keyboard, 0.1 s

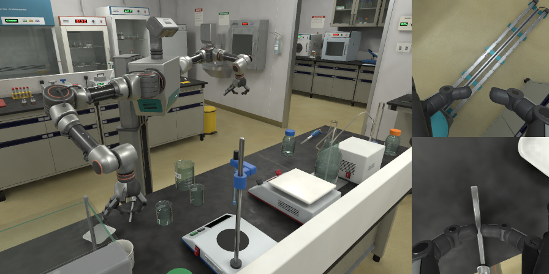R -278 638 846, 0 100 0, -99 0 -17, 2, tips 0 -13 129, 23 93 137, 0 7 130, -23 95 135. L 235 436 1911, 10 88 46, 98 0 -21, 22, tips 0 21 129, 23 -98 133, 0 -19 131, -23 -103 129. Base. Camera 653, 0 37 93, 100 0 0

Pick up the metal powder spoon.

R> r5 x2 thumb 0 1 -1 index 0 -2 1 middle 0 -1 -1 ring 0 -2 1 L> x1
